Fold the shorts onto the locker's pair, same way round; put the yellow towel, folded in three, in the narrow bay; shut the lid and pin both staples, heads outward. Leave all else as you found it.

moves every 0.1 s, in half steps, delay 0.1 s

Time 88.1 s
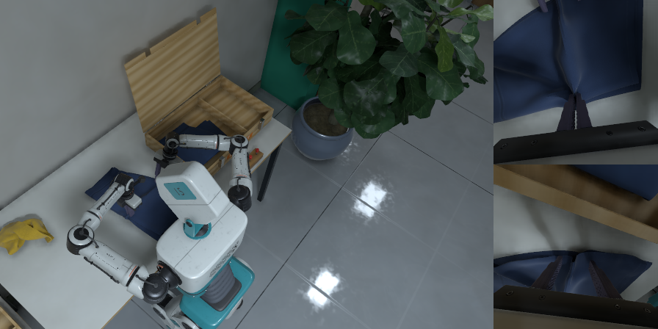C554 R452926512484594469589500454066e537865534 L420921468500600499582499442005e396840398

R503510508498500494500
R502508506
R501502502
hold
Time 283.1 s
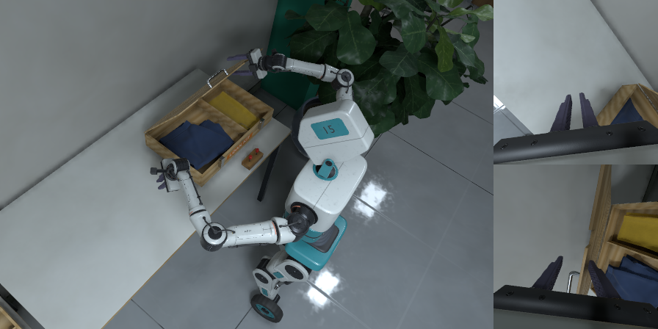C554 R525827621426554539543584466064e649800588 L453878482465591523470466589019e511825400

R531520475496494501500
R531520475497496500500
R531524475496496498500
R527530476496496498500e532510503
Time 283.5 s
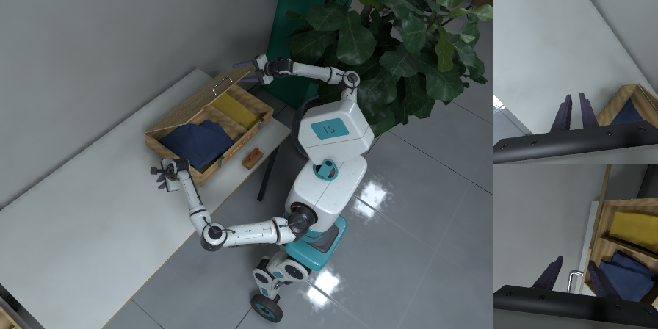C554 R532832616425556534545582465064e657803589 L453878482465591523470466589019e511825400

R527532479494496499500e530512502
R527532479494496499500e531518504
R527534479497494500500e530520502
R524534479497494500500
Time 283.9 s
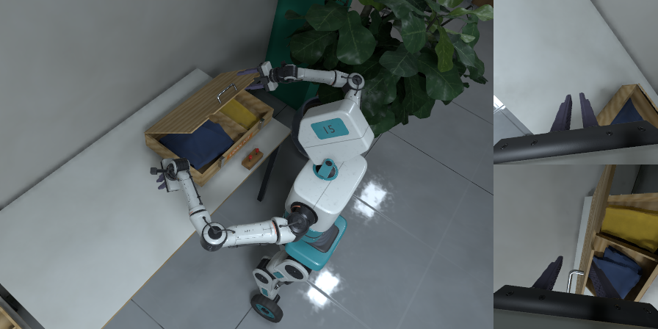C554 R538840611424558530547581464064e664807590 L453878482465591523470466589019e511825400

R525536480497496500500
R525538480496496501500
R527540479494496499500
R525542480496496498500
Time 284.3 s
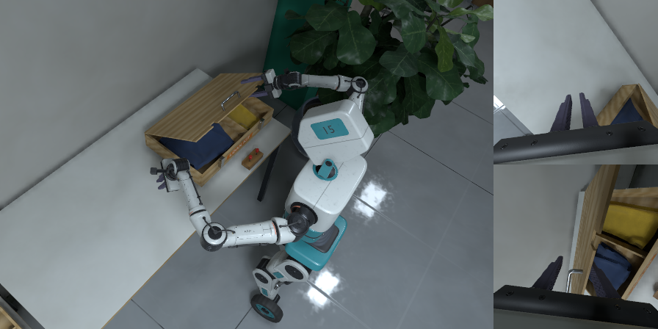C554 R543849607423558525548580463064e670812590 L453878482465591523470466589019e511825400

R524544481496496498500
R522544483494496499500
R522544483494496499500
R520544484496496498500
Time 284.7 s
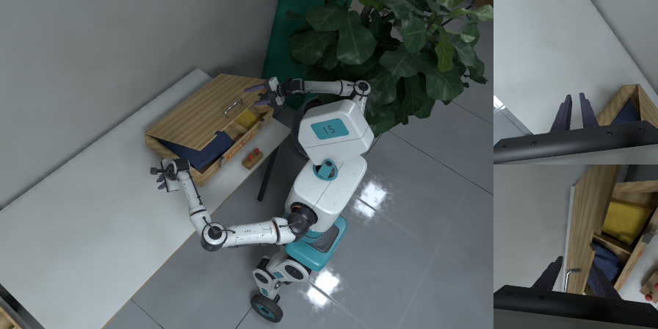C554 R548859603423560521549578461064e676818590 L453878482465591523470466589019e511825400

R519544485497496500500
R517544486496496501500
R517546486496496498500
R516548488498498497500
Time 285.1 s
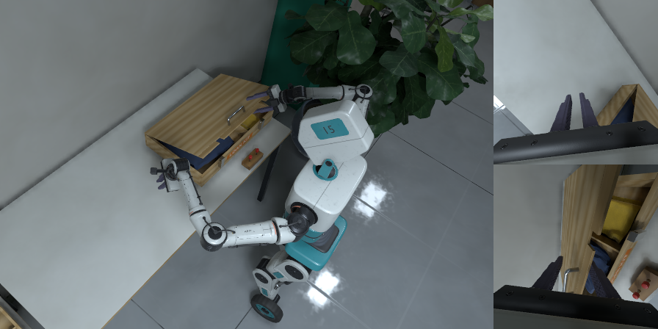C554 R552869600422560517551577461064e680822590 L453878482465591523470466589019e511825400

R514548489498500497500
R514548489
R513546490499500498500
R509548493498500497500
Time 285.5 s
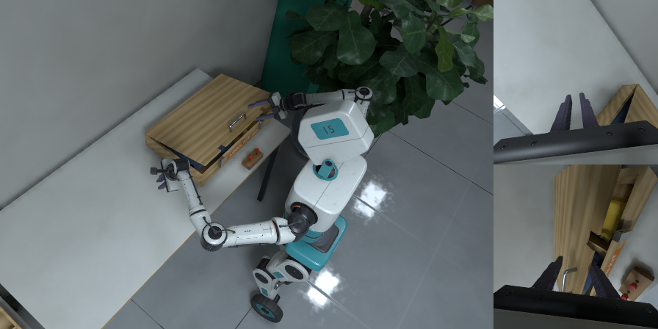C554 R555879598423562517552576460064e681825589 L453878482465591523470466589019e511825400

R507546492498500497500
R505544493
R503538495499500498500
R503534498
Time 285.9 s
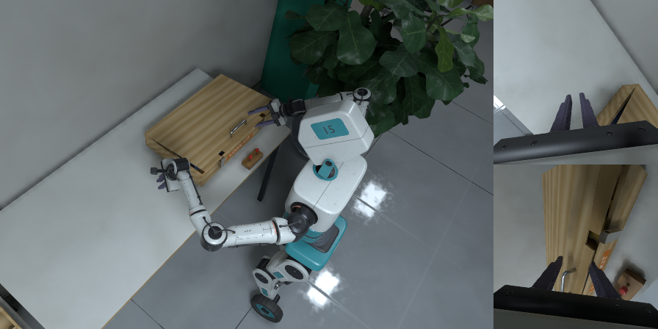C554 R557890596424563516553574459064e681827590 L453878482465591523470466589019e511825400

R502530499499500498500
R502526499
R500520500499500498500e497510502
R500518500e497510502
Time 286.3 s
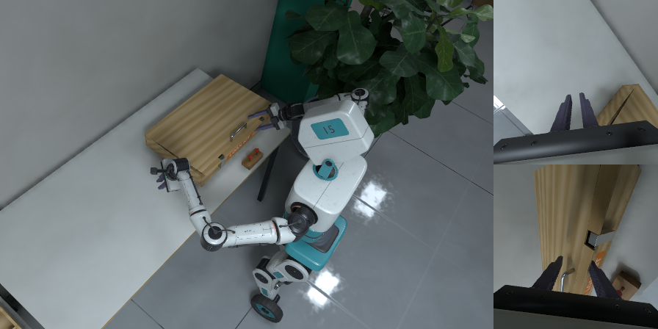C554 R557897596425564515554573458064e679829590 L453878482465591523470466589019e511825400

R500514500e495508504
R500512500
R500512500499500498500
R500510500
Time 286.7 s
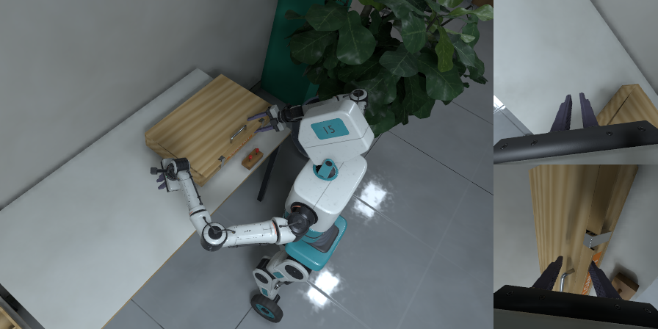C554 R558900596425565515554573458064e679830590 L453877482465591523470466589019e511825400

R500508500
R500506500
R498506501
R498506501
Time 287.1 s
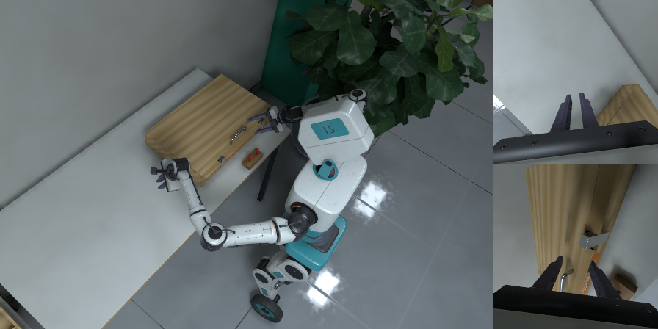C554 R558903596426565515555572458064e677831591 L453878482465591523470466589019e511825400

R498504501
R498502501e502508499 Le500498500
R498502501
R498504501
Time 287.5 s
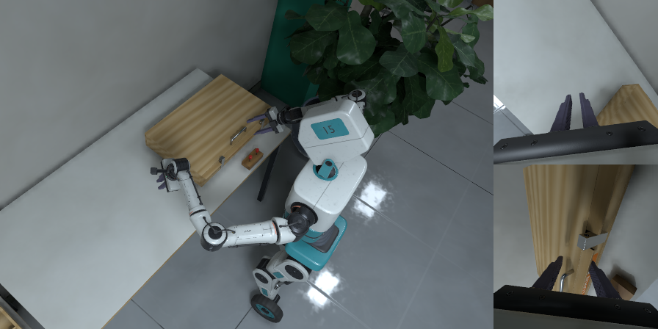C554 R558904596426565515555572458064e677832591 L453877482465591523470466589019e511824400

R498506501
R500508500
R502510499
R503508500
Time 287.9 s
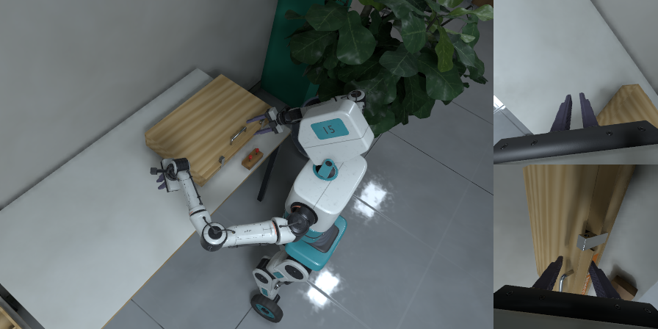C554 R557905596425565515555572458064e677833591 L453878482465591523470466589019e511824400

hold
hold
R502502499
hold
hold
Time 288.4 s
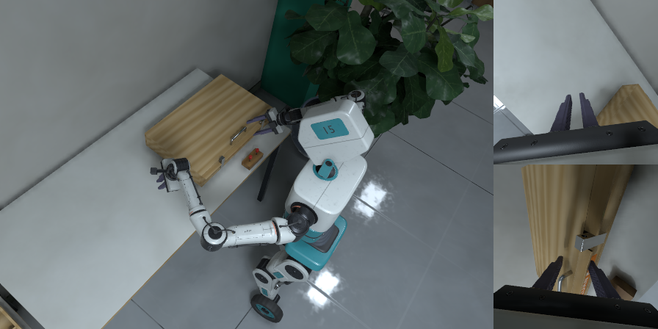C554 R558906596426565515555572458064e677833591 L453878482465591523470466589019e511824400

R504496499498500501500
R513492497
R521486494498502504500
R525482493498502504500
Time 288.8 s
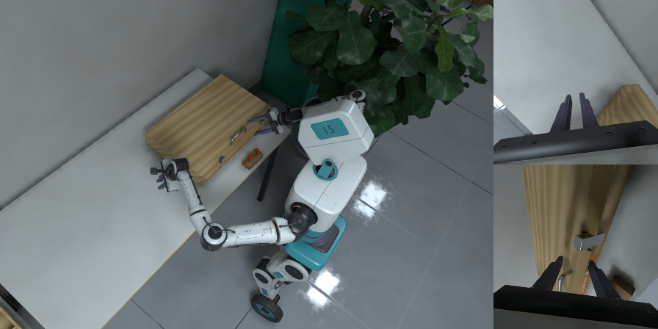C554 R559904595425565514554572457064e681833590 L453878482465591523470466589019e511824400

R526480495498502504500
R526478495499502506500
R528480493499502506500
R528482491499500506500
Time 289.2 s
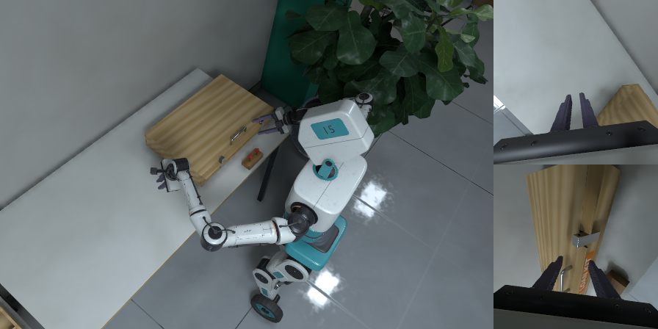C554 R566900594423562515550574455064e689832586 L453878482465591523470466589019e511824400

R526490487505492506500
R523500484509484505500
R520504484514482505500
R516504485518480506500
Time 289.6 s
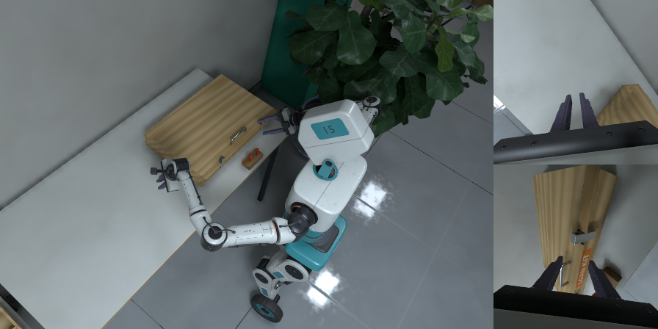C554 R571898591419558512550578463064e697833582 L453878482465591523470466589019e511824400

R513506487518478506500
R511506491518480506500
R509504493519480508500
R511504491521480507500
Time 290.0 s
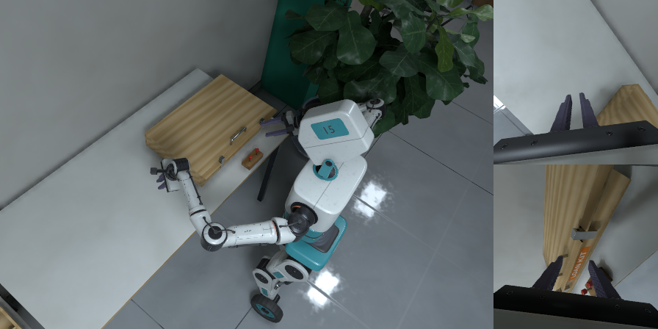C554 R574899589415552507550585482064e700832579 L453878482465591523470466589019e511824400

R508504491521482507500
R507504492521482507500
R508506491521482507500
R508506491521482507500
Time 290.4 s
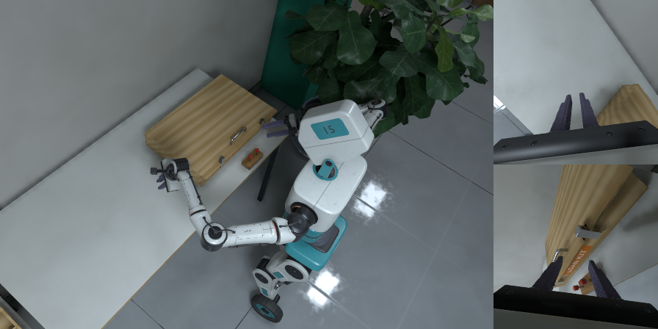C554 R576900587412547503547588501064e701832579 L453878482465591523470466589019e511824400

R508506494522484508500
R508506494520484510500
R505504493521484511500e500498503
R507506492522484508500e497498502
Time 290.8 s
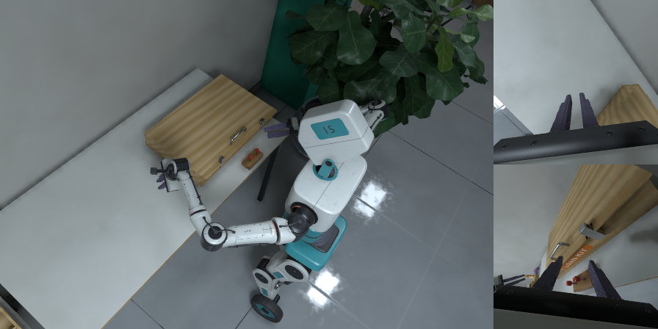C554 R578901585408540498538589524064e701832578 L453877482465591523470466589019e511824400

R507506492522484508500e495500504
R507506492523486510500e494500505
R505508491523486510500
R505508491522486508500
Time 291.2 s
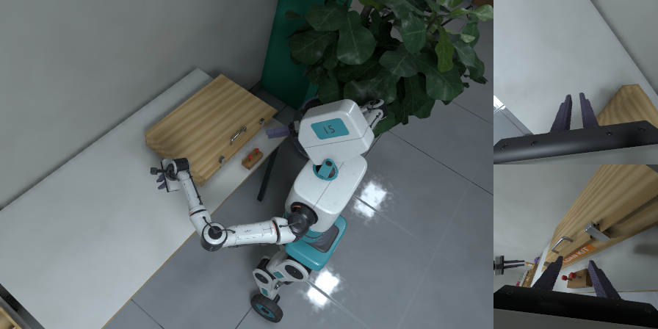C554 R579902583406534494528586543064e700832579 L453877482465591523470466589019e511824400

R504510489522486508500
R503510488523484510500
R503510488523484510500
R501510489523486510500
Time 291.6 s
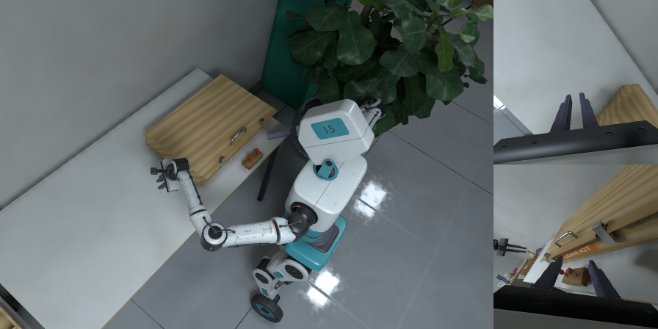C554 R580904581405529488516578560064e697833581 L453878482465591523470466589019e511824400

R501510489521486511500
R501512489521486511500
R501510489521488511500
R500510487521488511500
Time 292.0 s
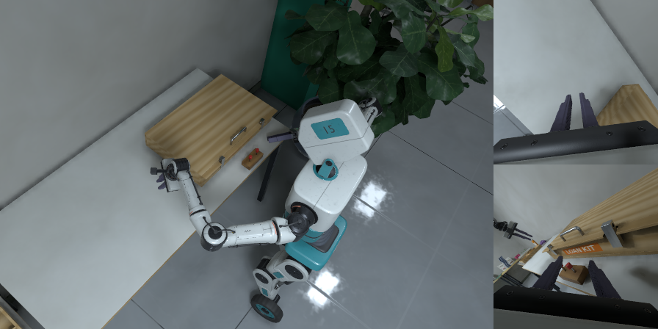C554 R581907578404523482502567574064e693835584 L453878482465591523470466589019e511824400

R500510487523488513500
R499510488523488513500
R499510488521488511500e482516506
R499508488523488513500
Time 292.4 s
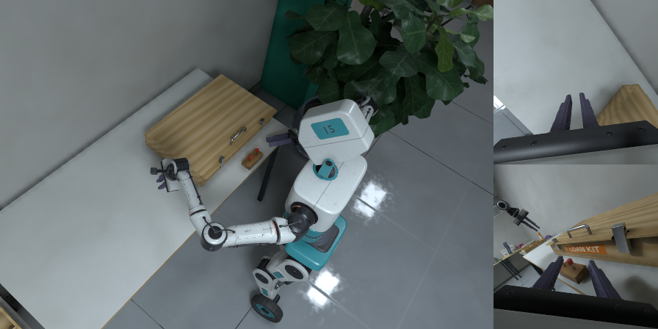C554 R581909576404517477489553584064e689837586 L453878482465591523470466589019e511824400

R499508488521488514500
R495508491521488514500
R494508489522490516500
R494506489522490516500
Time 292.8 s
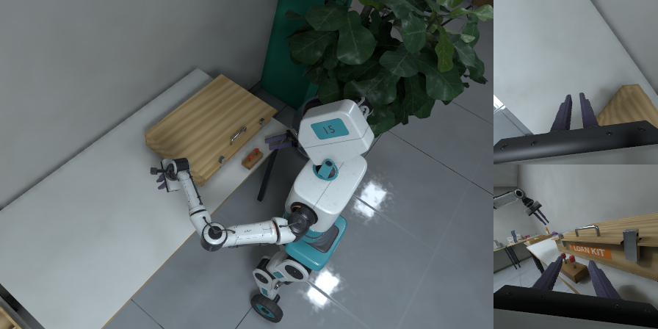C554 R580911573405511470476536590064e684841588 L453878482465591523470466589019e511824400

R495504491521490514500
R491504492521490517500
R488506491521490517500
R485506491520490515500
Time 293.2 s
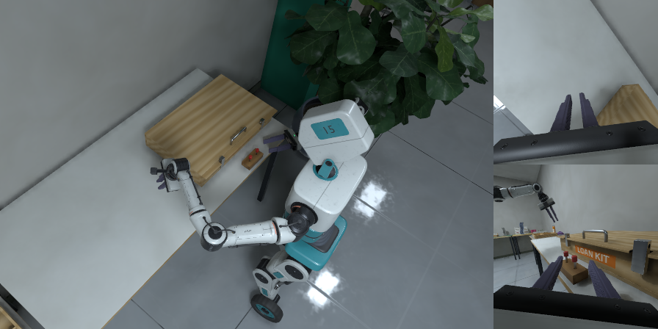C554 R578912571407505464465517592064e678845589 L453877482465591523470466589019e511824400

R483504491518492514500
R479504493514494512500
R482502496508496507500
R489502499505496503500
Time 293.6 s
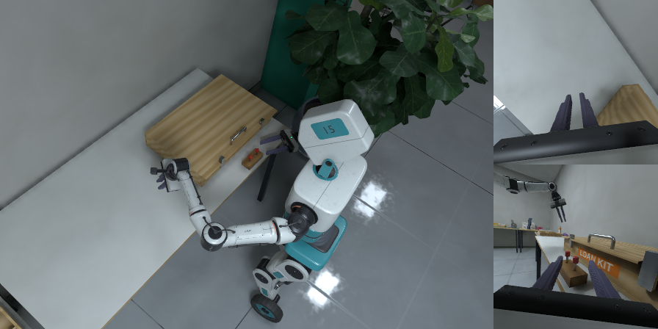C554 R575913570409501460460503591064e674848590 L453878482465591523470466589019e511824400

R494500499
hold
hold
R498500497500500500466
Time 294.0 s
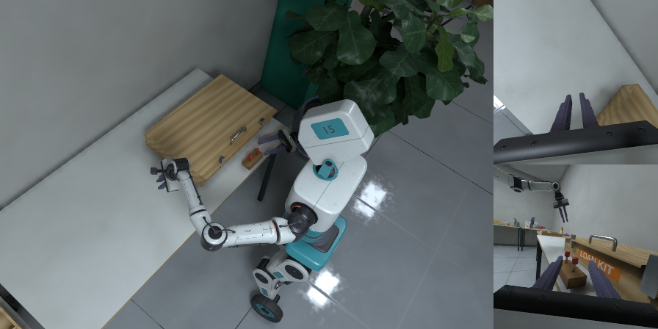C554 R573913569409500458458500591064e672849590 L453878482465591523470466589019e511824400

R493500495
R488500494
R485498494
R485498494
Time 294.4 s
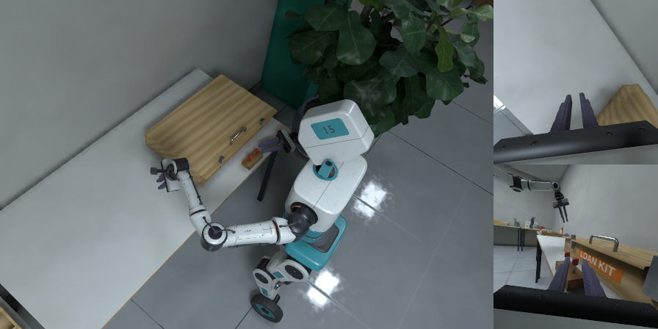C554 R571913568409500458458500591030e671849590 L453878482465591523470466589019e511824400

R487500493
R485500491
R485500491499502498500
R488500494
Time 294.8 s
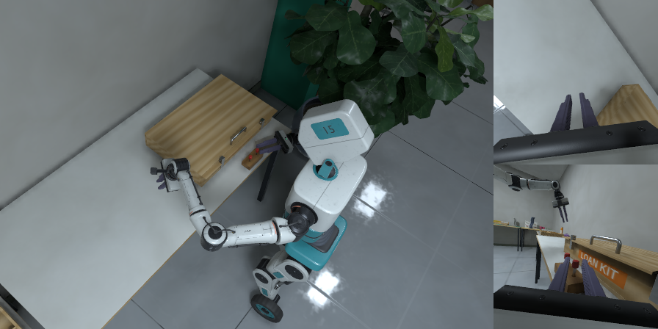C554 R568913566409500458458500591030e670850590 L453878482465591523470466589019e511824400

R489498496
R492498496
R495500497
hold
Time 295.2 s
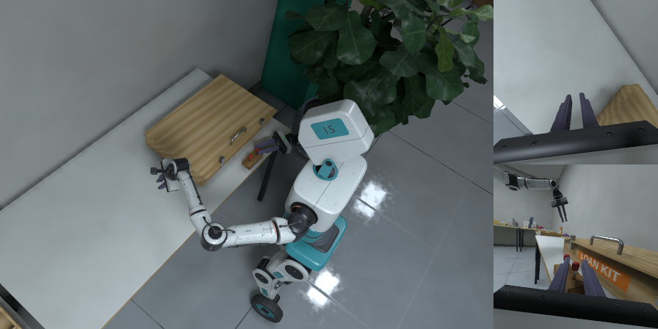C554 R566913566409500459459501591030e669850590 L453878482465591523470466589019e511824400

hold
hold
R500500500500500500470
hold
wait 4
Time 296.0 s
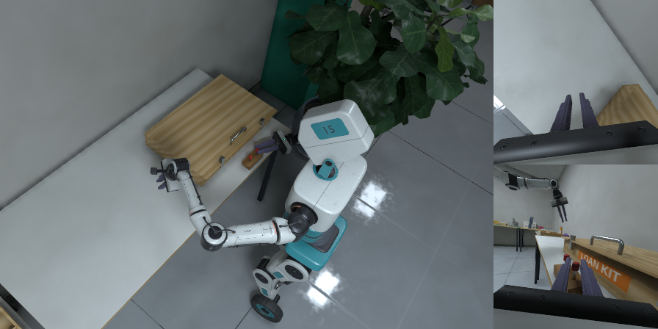C554 R566913565409500459459501591016e669850590 L453878482465591523470466589019e511824400

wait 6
R500498500
R500494500
R500490500
R500488500
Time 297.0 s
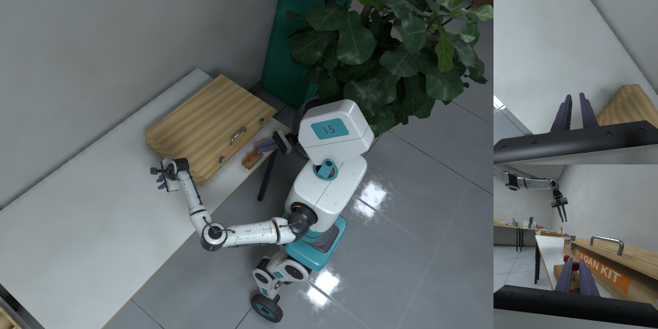C554 R566912565409501459459501591016e670849590 L453878482465591523470466589019e511824400

R500486500
R500484500
R500484500
R500482500
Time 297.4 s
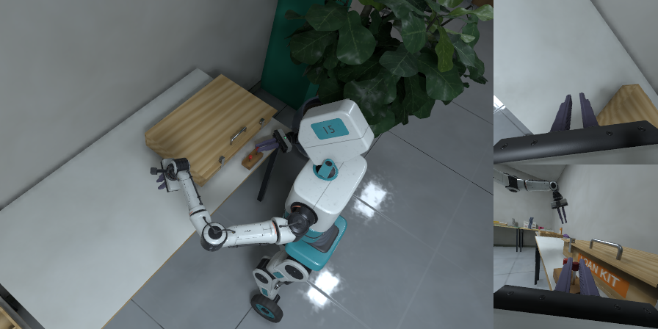C554 R566908565409501459459501591016e672847591 L453878482465591523470466589019e511824400

R501482502
R500482500
R500482500
R500482500
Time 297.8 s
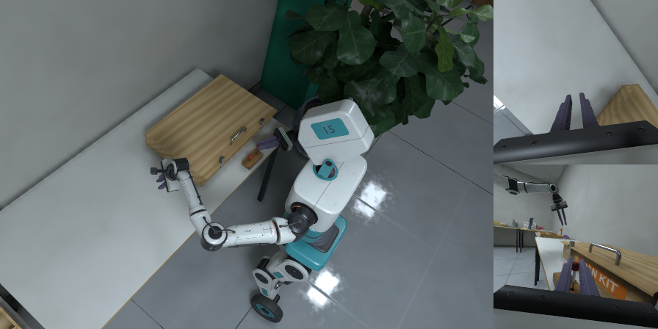C554 R566905565409501459459501591016e673846590 L453878482465591523470466589019e511824400

R500482500
R500484500
R500488500
R500490500
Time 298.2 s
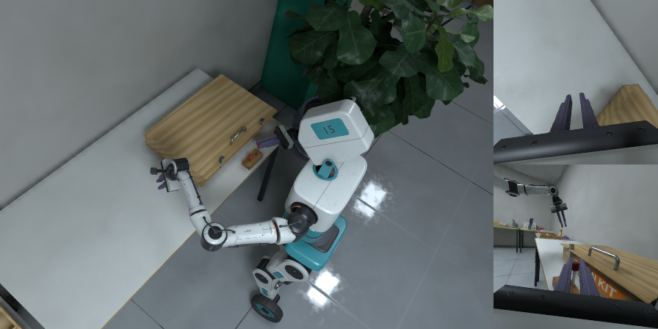C554 R566901565409501459459501591016e676844590 L453878482465591523470466589019e511824400

hold
hold
hold
R503496500497502500500 L514500505502504499520
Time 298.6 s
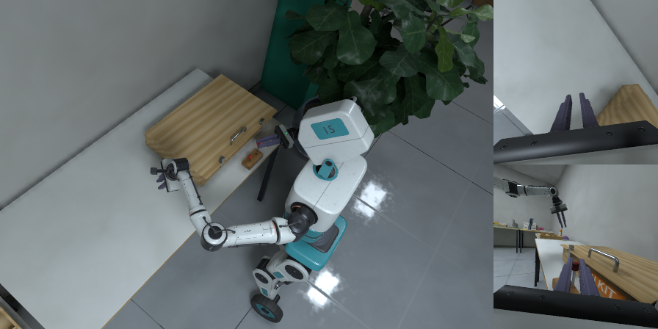C554 R566900566409500459459501591016e676843590 L453878482465591523470466589019e511824400

R507490502493504498500 L531502511504510499500
R512482506491508495500 L549502517508514497500
R513478510488510491500 L560504522509518495500
R514478512486512488500 L565506525511520494500
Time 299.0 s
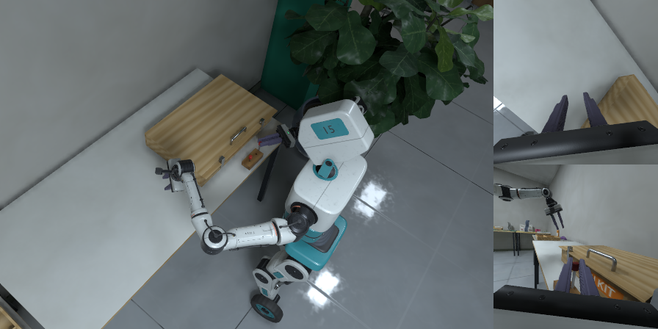C554 R568897567407502464464509593016e682840589 L463878486470590531479462590039e512826396

R515478513484514490500 L567508527513518490500
R515480513483516488500 L565508525514516489500
R517482515480518485500 L561508523514514489500
R515484516479518483500 L557508524515512486500
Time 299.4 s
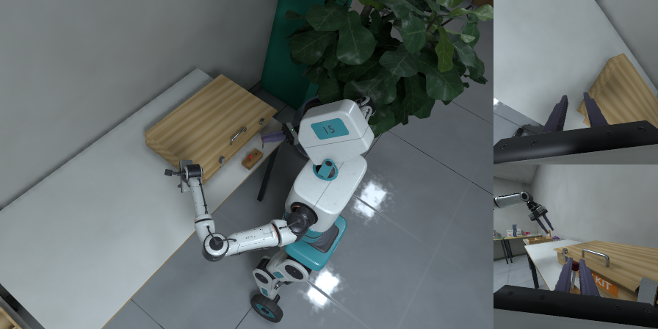C554 R571892570403508475477524594016e691836585 L477880492481588543487454588039e513829391

R512488516479516483500 L553510522515510486500
R511492514479516486500 L550510522515508486500
R512494516480516485500 L547508521515508486500e505508486
R514494517479516483500 L546510520513506485500e505506486
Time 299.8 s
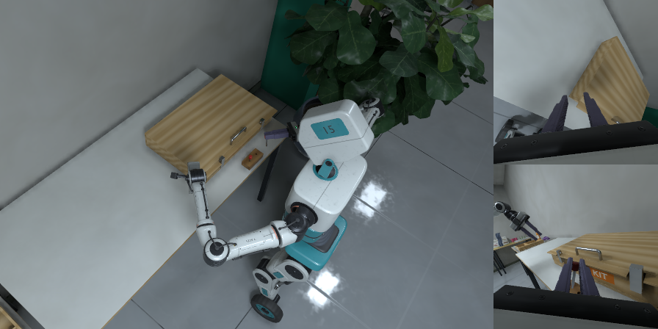C554 R574890573402517486494541591016e699832580 L489882497493584554487446583039e514832388

R514496517479518483500 L545510518513506485500
R512498519480518485500 L543510519513506485500
R512496521480518485500 L542508521513504485500
R513498523480518485500 L543510519512504483500
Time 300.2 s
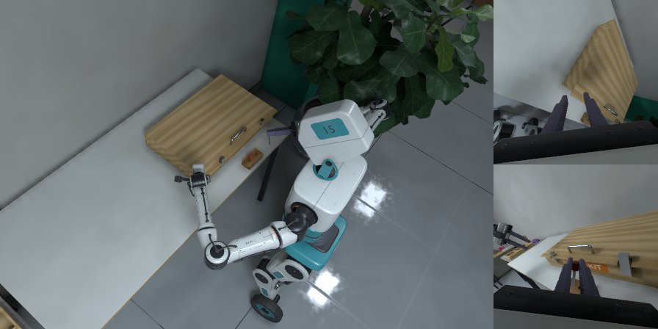C554 R577889578404528496512554583016e704829576 L498884501505578562483439578039e515834387

R513498526482518486500 L543510519514504482500
R514496527482520486500 L542510521514502482500
R513496530480520485500 L540512522512500480500
R515498529480520485500 L542514521512502480500
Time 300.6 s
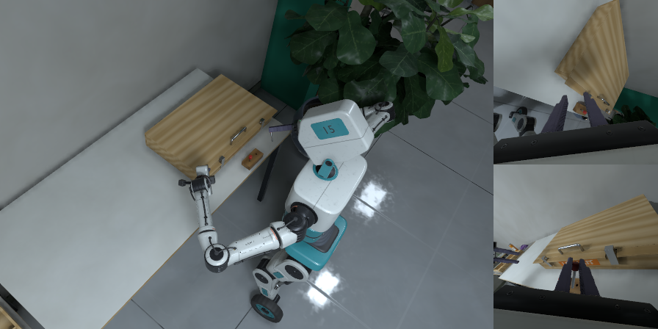C554 R580889584408538505530564571016e708828572 L508886506516570569475435572039e516839386

R515500532482520486500 L544514521511502479500
R514498535483520488500 L546514523511500479500
R516498536482522486500 L546518523511500479500
R514498535482522486500 L547522521510500474500
